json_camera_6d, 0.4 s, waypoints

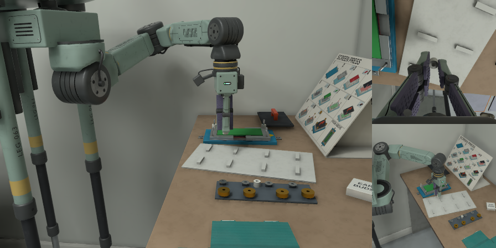R 108 2 829, 4 96 28, -1 28 -96, 13. Base. Camera 339, -4 -96 -29
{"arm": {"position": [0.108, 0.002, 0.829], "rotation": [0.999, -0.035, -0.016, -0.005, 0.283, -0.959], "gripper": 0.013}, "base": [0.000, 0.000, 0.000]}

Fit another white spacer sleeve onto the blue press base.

{"arm": {"position": [0.086, -0.021, 0.919], "rotation": [0.999, -0.038, 0.004, 0.015, 0.295, -0.955], "gripper": 0.008}, "base": [0.000, 0.000, 0.000]}
